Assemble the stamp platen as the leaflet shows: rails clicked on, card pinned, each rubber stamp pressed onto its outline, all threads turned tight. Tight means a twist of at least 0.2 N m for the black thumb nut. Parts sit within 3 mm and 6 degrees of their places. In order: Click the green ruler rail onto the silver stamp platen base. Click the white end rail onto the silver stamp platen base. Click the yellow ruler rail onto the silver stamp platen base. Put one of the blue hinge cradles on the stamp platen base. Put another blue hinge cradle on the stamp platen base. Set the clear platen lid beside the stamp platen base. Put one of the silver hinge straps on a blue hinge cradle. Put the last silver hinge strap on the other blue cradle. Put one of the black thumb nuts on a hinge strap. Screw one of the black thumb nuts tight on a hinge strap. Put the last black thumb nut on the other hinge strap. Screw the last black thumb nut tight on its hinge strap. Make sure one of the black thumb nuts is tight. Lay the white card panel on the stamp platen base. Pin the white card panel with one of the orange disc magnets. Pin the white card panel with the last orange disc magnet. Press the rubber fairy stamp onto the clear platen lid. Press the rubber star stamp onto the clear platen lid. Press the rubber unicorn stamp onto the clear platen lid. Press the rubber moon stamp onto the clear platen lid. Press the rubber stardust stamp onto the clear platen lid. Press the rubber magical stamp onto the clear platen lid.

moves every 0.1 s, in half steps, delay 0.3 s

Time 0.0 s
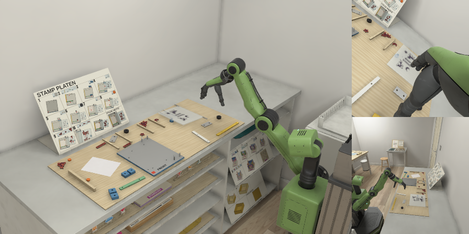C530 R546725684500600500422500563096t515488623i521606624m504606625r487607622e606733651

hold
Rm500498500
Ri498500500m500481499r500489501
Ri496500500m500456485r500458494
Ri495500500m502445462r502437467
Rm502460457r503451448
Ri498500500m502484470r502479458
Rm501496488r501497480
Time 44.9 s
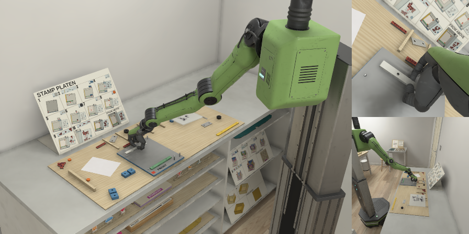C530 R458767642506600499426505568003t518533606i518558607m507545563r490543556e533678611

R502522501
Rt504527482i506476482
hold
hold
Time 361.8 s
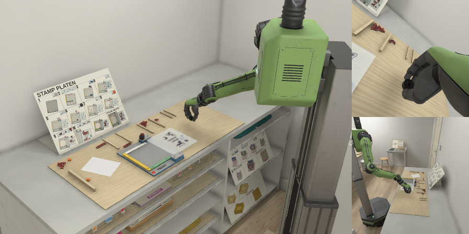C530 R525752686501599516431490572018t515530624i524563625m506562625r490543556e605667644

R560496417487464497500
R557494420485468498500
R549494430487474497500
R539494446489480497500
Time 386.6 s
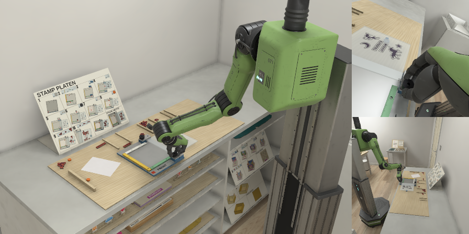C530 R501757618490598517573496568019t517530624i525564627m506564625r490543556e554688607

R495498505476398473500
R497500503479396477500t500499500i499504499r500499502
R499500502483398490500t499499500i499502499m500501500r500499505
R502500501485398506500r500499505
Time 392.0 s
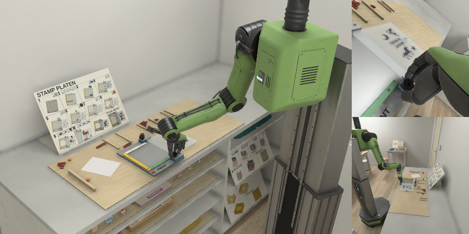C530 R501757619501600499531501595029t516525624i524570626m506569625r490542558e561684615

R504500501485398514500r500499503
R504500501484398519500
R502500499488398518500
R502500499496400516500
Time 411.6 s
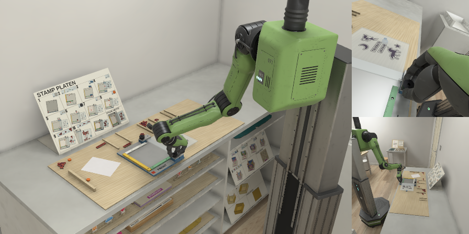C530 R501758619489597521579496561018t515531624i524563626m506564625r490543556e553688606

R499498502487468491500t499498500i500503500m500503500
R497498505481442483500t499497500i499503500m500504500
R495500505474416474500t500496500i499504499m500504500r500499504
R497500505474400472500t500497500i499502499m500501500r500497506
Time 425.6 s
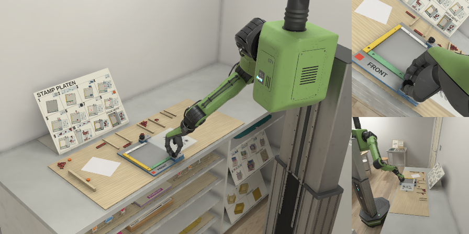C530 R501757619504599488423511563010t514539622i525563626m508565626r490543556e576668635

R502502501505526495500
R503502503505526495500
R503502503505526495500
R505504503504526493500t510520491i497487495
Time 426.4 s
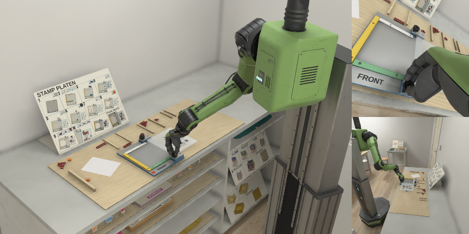C530 R500757618508599491451511587009t510539621i524561625m508566626r490543556e571676627

R505504505505526495500
R507504504505526495500
R507504504503518497500t515521490
hold
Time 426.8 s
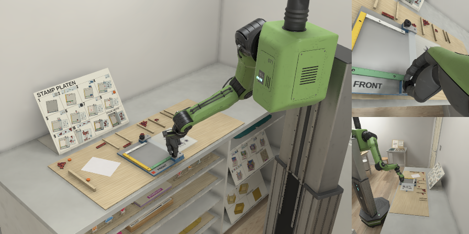C530 R500757618510599493468510594008t510539621i524560625m505565626r490543556e568679623

hold
R500500500500500500500
hold
Rt516522490i497486495
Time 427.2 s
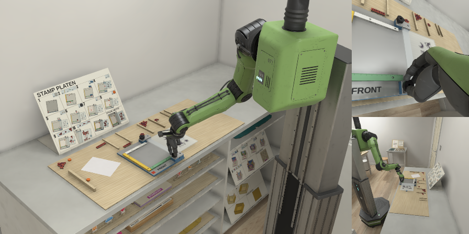C530 R500757618511599493476509597009t510539621i524561625m505565626r490543556e567680622

hold
R499500498500500500500
hold
hold
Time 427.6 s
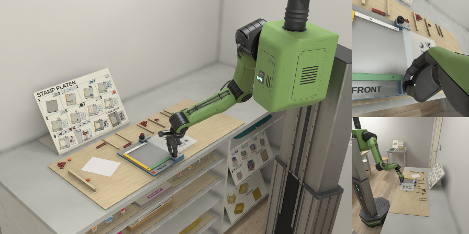C530 R500757618511599493475509596008t510539621i525561625m505565626r490543556e567680622

Rt517522489
R500500500t513516494i497490497m500488495
R502502501501504502500t504505499i499497499m500496499
R505502503t500499500i500501500m500501500
R505504503500500500500t500497500i500502500m500502500
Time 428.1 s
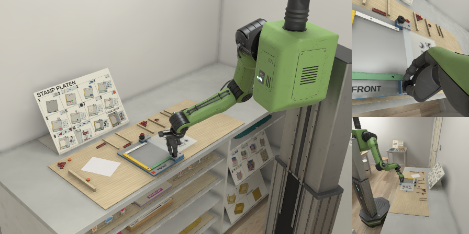C530 R500757618511599493475509596008t511539622i525561625m505565626r490543556e567680622

R505504503500494500500t500496500i500503499m500503499
R505502503497482503500t500493501i500504500m500504500r500500501
R503502503495468505500t502486503i499505500m501504500r500498505
R505502505493452510500t503483504i498505500m501501500r500499505
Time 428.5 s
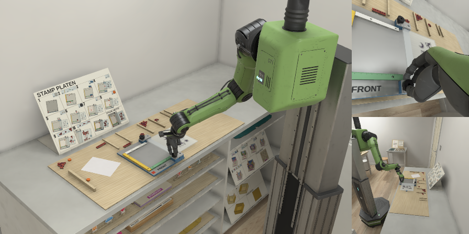C530 R501757618511599493473509596012t511539621i526564625m505568626r490543556e568680622

R505502503489438513500t504481504i498502500m501498499r500499505
R502502501489432513500t504483503i499500500r500499505
R500498500493438512500t501498500r500499505
R500498500496464507500t499504500
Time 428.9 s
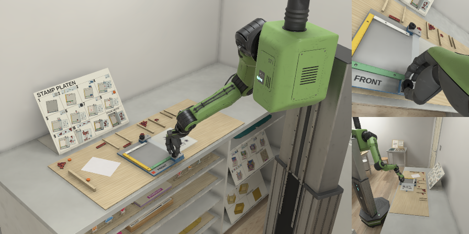C530 R502757619507599491443512581031t514524624i524570625m506571626r490541561e574673630

Rt499506500
hold
R499500498500500500500
hold
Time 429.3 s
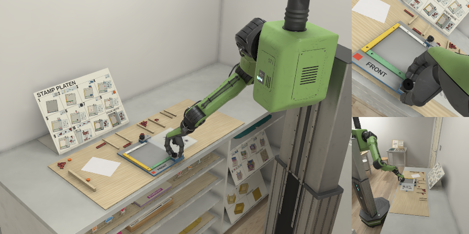C530 R501757619505599489421511561031t515523625i524569625m506569625r490540566e576667636

R500500500t500505500i500496500m500496500
R500500500500504500500
R500500500500506500500t500506500i500495500m500496500
Rt500505500i500501500m501500500
R502500499500502500500t500502500m500501500
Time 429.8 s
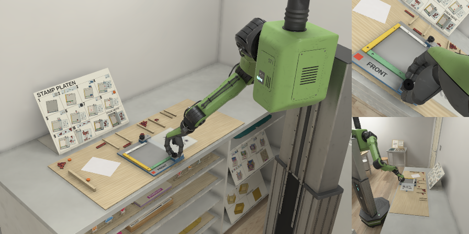C530 R501757619505599489421511561025t515527625i524567625m506567625r490540566e576667636

Rt501511496i499494498m500494498r500500499
R500500500t502521492i498487497m499488496r500500497
Rt503528488i498483495m499484493
Rm499485494r500500497
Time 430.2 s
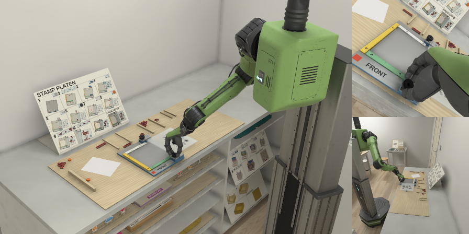C530 R501757619504599488423511563022t515531625i524567625m506567625r490540566e576667636

Rr500500497
hold
Rr500501497
hold
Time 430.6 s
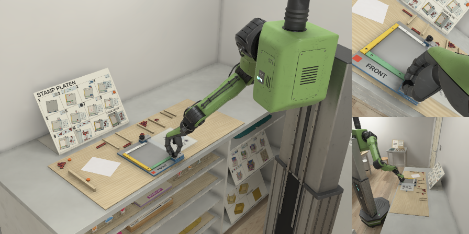C530 R501757619504599488423511563010t517539622i525563625m505565625r490540562e576667636

Rr500501497
hold
hold
R500502500501510498500r500501498
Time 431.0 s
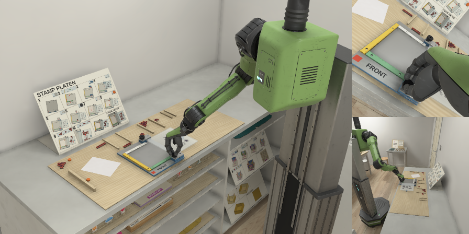C530 R501757619504599488423511563009t517539622i525563625m505565625r490542558e576667636

R500502500503520495500
R500502500503524495500
R501502502503526495500
R501502502505526495500
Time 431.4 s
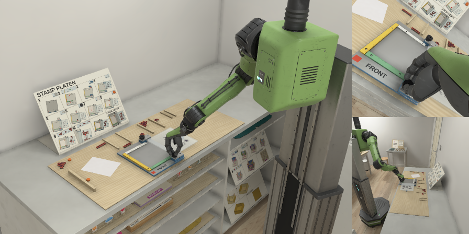C530 R501757619504599488426511567010t516539622i525563625m505565625r490542556e575669634

R501502502505526495500
R503502503505526495500
R503502503504524493500
R503502503506524492500
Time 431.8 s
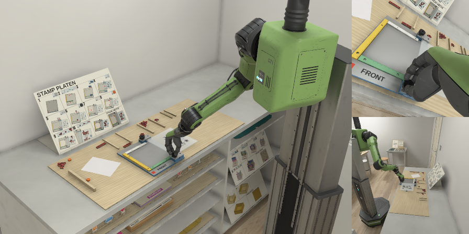C530 R501757618506599490440512579009t513539622i525562625m505566625r490543555e574673631

R503502503506526492500
R503502503505526495500t508520491i497489496m500486494
R503502503505526495500
R503502503505526495500
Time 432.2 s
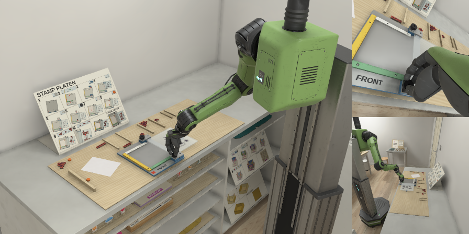C530 R501757618509599492456511589008t512540622i525562625m505565625r490543555e571677626

R505504503505526495500t511520491
R505504503505526496500
R505504503504526499500
R505504503504528499500t514521491
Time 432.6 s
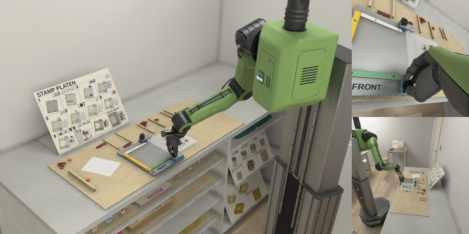C530 R500757618510599493473509596008t510540621i525561624m506565625r490543555e567680622

R505504503504526499500
R505504503504516499500
R505504505502508499500t516521490i496489496
hold
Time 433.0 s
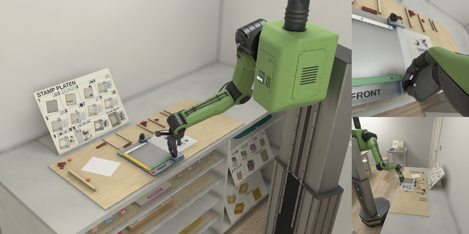C530 R500757618510599494493507600008t509540621i525561624m506565625r490543555e564682619

R505504503t517521490
Rt508520491
hold
R498502501500500500500
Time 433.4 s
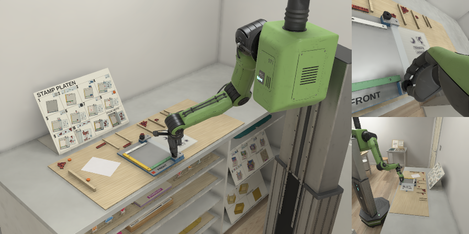C530 R501757619510599495496506600009t511539622i524564625m506563624r490543555e564683618

hold
hold
hold
R500500500500500500500
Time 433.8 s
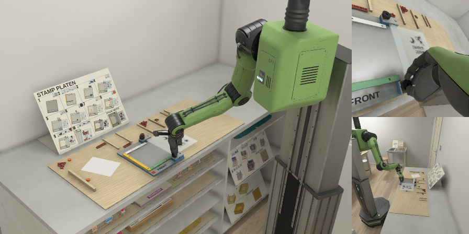C530 R501757619511599495496506600009t510539622i524564625m505562624r490543555e564683618

hold
hold
hold
hold
hold
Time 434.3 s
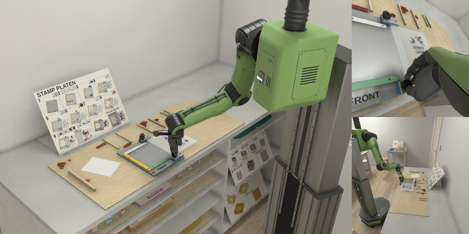C530 R501757619511599495495506600009t511539622i524564625m505562624r490543555e564683618

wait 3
Rt507518492i498488496m500490495r500500501
Rt506506497i499494498m501497498r500499504
Rt505491502i500503500m501504500r500499505
Rt504485503i500506501m501508502r501497507
Rt505483503i499506501m500508502r500498507
Rt504482503
Rt502492501i500501500m500501500
Rt499500500
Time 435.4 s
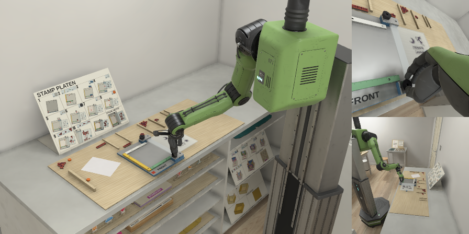C530 R501756619510599495495506600020t513533623i524568625m506568625r490540562e564683618

Rt499503500
R501496502501500502500
R501486502503502503500t500502500
R502474499503502503500
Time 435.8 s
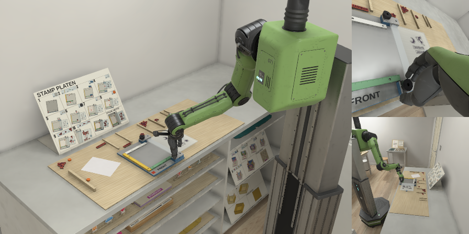C530 R501757619510599495496506600034t515521625i524570626m506570626r490540566e564683618

R502472499503500503500
hold
R500496500
hold
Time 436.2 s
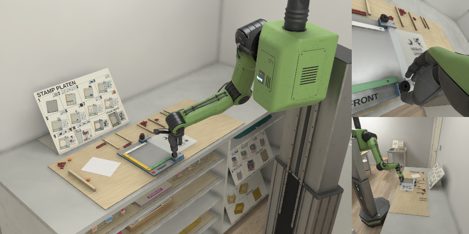C530 R501752619508600496496504600031t515524625i524570626m506570626r490540566e565681621

hold
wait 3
R499500498
hold
hold
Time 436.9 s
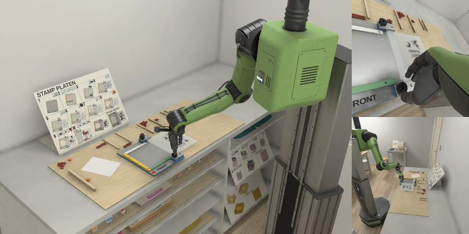C530 R501752619508600497496504600031t515524625i524570626m506570626r490540566e565681621

hold
B500500496
B500500485
B500500474
R501500502 B500500473
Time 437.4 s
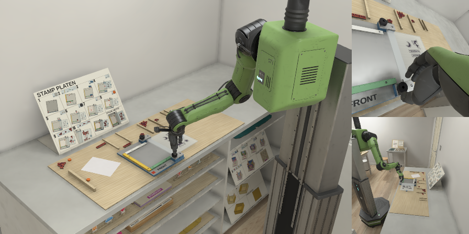C530 R502752619508600497497504600031t515524625i524570626m506570626r490540566e565681621

B500500484
hold
hold
hold
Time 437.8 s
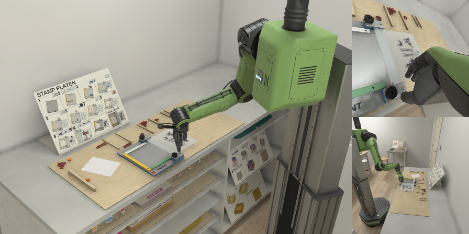C530 R507752625507600496503504600031t515524625i524570626m506570626r490540566e570681623

hold
hold
R480502510500496500500
R457506518501492502500
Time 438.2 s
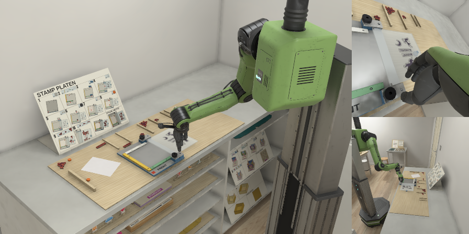C530 R506752625508600496503504600031t515524625i524570626m506570626r490540566e570681623

R438506530501488502500
R428504539503486503500
R420500547503484503500
R417496552503482503500
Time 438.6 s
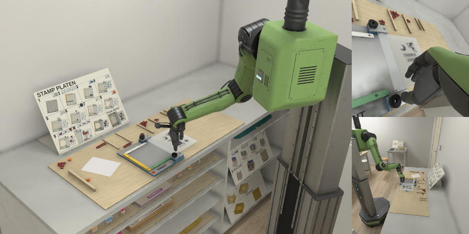C530 R499753629507600497497503600031t515524625i524570626m506570626r490540566e565681623

R416490557505482505500
R419484558505484505500
R425480558505486505500
R431478559505486505500
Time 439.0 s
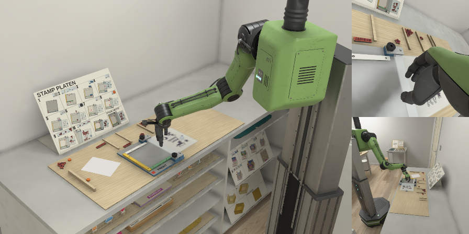C530 R481753640505600500485501599031t515524625i524570626m506570626r490540566e552679623

R446480550505488503500
R463482537504492501500
R481488520502496501500
hold
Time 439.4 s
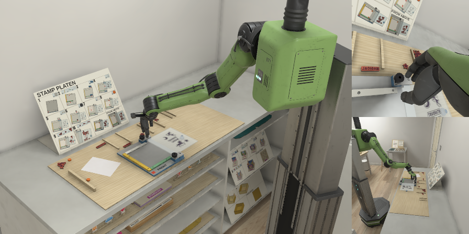C530 R465749652503600504475497597031t515524625i524570626m506570626r490540566e541676623

hold
hold
R502510499503476497500
R502520499504454493500
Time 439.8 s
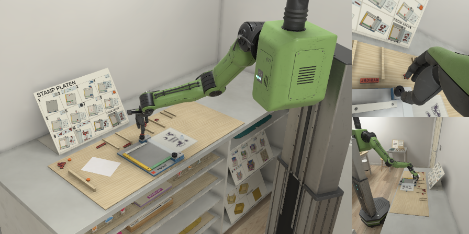C530 R463748655502600505473496596031t515524625i524570626m506570626r490540566e539675623

R502524499506446492500
R499524498507448496500
R501524498504462499500
R502524499502480499500
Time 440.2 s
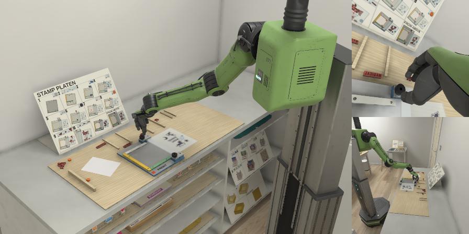C530 R463751655505599509448495585031t515524625i524570626m506570626r490540566e543675625

R500522500498492501500
R499518498
R499510498
R500502500500500500500
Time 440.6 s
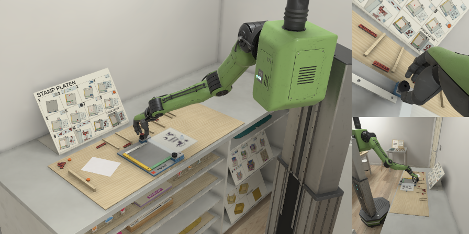C530 R463756655504599511432494573031t515524625i524570626m506570626r490540566e545676625

hold
hold
hold
hold
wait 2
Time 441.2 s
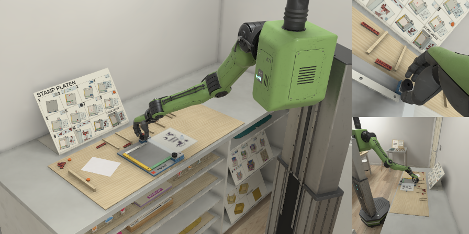C530 R463757655504599511432495573031t515524625i524570626m506570626r490540566e544676624

Rt500501500i500499500m500499500
R498500501
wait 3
R499500498500504500500t500505500i500495500m500495500
R499500498498506501500i500494500m500494500
Rt500505500i500494500m500494500
R500500500500502500500m500494500
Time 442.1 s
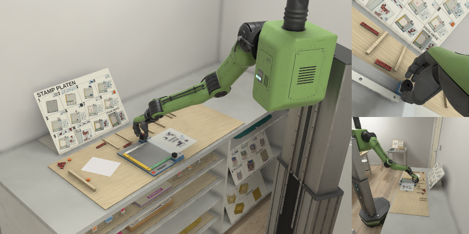C530 R463757655504599510433495574029t515525625i524569626m506569626r490540566e543676624

R500500500t500511497i499494498m500495498r500501499
Rt502522492i498489496m500491495r500500497
Rt503530488i498486495m499487493
Rr500500497
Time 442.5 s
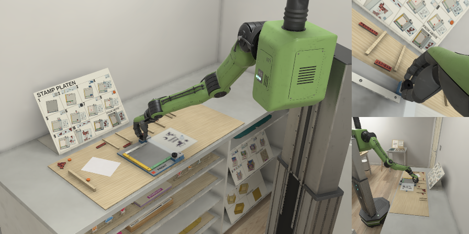C530 R463757655504599510435495576020t515528625i524564626m506564626r490540566e543676624

Rt502525490r500500497
Rt501520494i497489497m500490496
Rr500501497
Rt501520493
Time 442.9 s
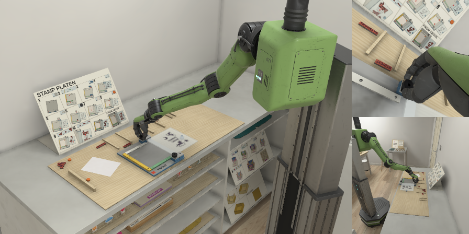C530 R463758655504599509435495576017t516531624i525563625m505563625r490540562e543676623

Rr500501497
hold
hold
R500500500498510501500r500501498
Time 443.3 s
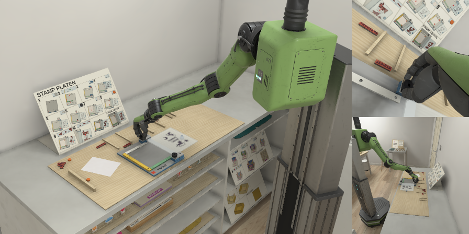C530 R463758655504599510435495576018t516530624i524563626m506563625r490541558e543676623

R501500502495520504500
R501498502495524504500
R501498502495524504500
R501500502495526504500
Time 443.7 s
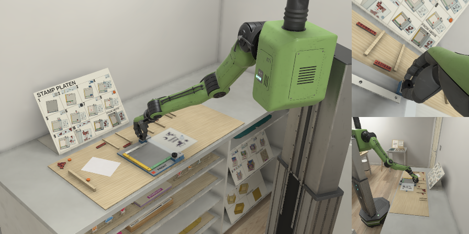C530 R463758655503600507442496582017t515530624i523563626m506563625r490542556e542676623

R501500502495526504500t504523492i498489496m500489496r500501500
R501500502495524504500t505526490i498488495m500488495
R501498502497524503500t507529488i498487495m500486494
R502498501497526503500
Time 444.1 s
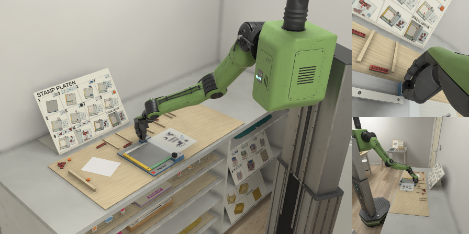C530 R463758655501600503457498590017t512530624i523562625m506563625r490543556e539676621

R502500501497526503500
R501498502497526503500t510529488
R501498502497526503500
R501500502497524503500
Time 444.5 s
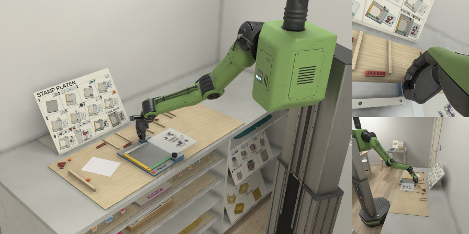C530 R463758655499600499474500596016t510531624i524561625m507563625r490543556e536676619

R502500501497524503500t513529488
R502498499497526505500
R502498499497526505500t515530488m498485493
R502500499497526505500
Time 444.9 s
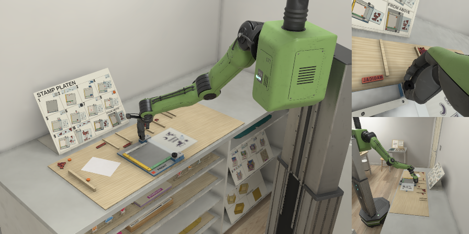C530 R463758655496600497491502600016t509531624i524560625m507563625r490543556e532676617

R502500499497526505500t517530487i497488495
R500498500499516502500
Ri497485494m500490496
hold
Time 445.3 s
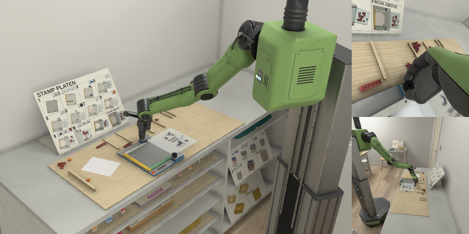C530 R463758655492600497510504599015t510531624i524562625m506560624r490543556e530675616

hold
R494498502t509516495i498492497m499495498
R494498502500498500500t499500500i499500500m499500500
R494498502500496500500t500499500i500502500m500501500
R496498499499492498500t501498500i500503500m500503500
